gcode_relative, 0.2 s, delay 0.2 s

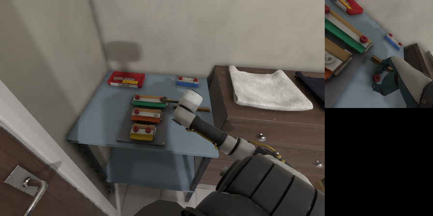R 408 -480 20, 0 0 -100, 70 -72 0, 34, tips 15 22 124, 23 71 125, 7 71 125, -10 40 66, -21 39 59. Base. Head -39 44. Camera 68 -57 611, 53 -45 -72, -63 -77 2

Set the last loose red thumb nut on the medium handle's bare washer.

G91 G1 X0.6 Y-0.4 Z-0.2 A0.0 B0.0 C0.0 S5.7
M100 (thumb) 1.1 5.1 -2.6
M100 (index) 0.1 1.1 -0.8
M100 (middle) -0.9 -0.6 -1.4
M100 (ring) 0.0 0.1 -2.1
M100 (little) -0.2 1.0 -2.0
